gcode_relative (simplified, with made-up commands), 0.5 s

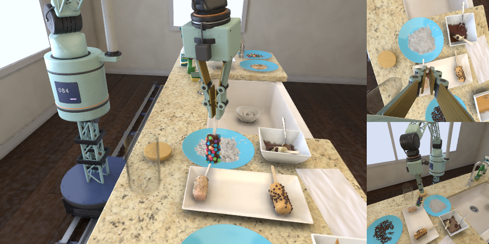R 653 759 243, -11 11 -99, 38 92 6, 9. Camera 1322 746 577, -86 -10 -49, -12 99 0

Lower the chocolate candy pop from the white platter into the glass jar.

G91 G1 X19.0 Y-87.3 Z79.5 A1.1 B6.6 C0.3 S0.2
